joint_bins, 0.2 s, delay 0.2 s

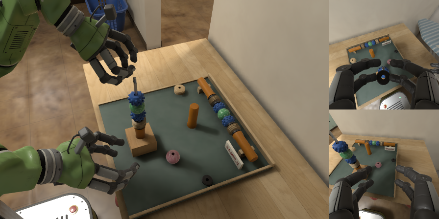R joints 2 -68 56 125 32 -72 97, 418 -163 228, 78 15 -60, 19 -98 0, 53, tips 18 -34 146, 18 34 147, -18 34 147, -18 -34 147. L joints -26 -30 78 93 40 -120 131, 494 1 331, 63 -29 -72, -43 -91 0, 17, tips 18 19 129, 18 -14 129, -18 -22 131, -18 19 131. Torso joints 785. Base. Camera 402 -460 731, 23 61 -76, 94 -35 1

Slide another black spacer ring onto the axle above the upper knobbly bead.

128 128 128 128 128 129 128 107 128 128 128 128 128 128 128 128 128 128 128 128 128 136 121 126 127 131 126 34 128 128 128 128 128 128 128 128 128 128 128 128 129 128 128 128
